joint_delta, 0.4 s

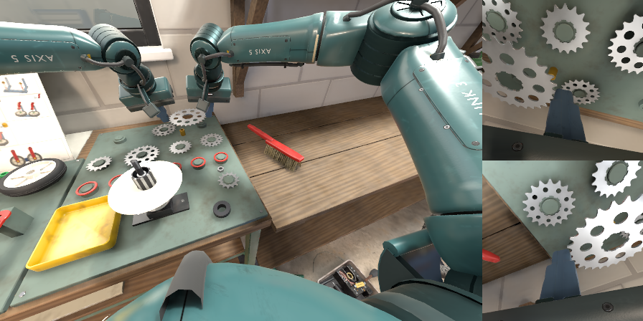R joints 117 15 -110 77 -85 66 -115, 605 -37 108, 47 8 -88, 3 99 11, 0. L joints 120 24 -115 83 -82 62 -121, 605 95 108, 47 -9 -88, 0 99 -11, 0. Torso joints 234. Base. Head -14 42. Camera 110 -20 339, 72 -18 -67, -24 -97 0

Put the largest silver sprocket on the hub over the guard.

R584514537653527541625500 L595612523700510547575500 B500500500
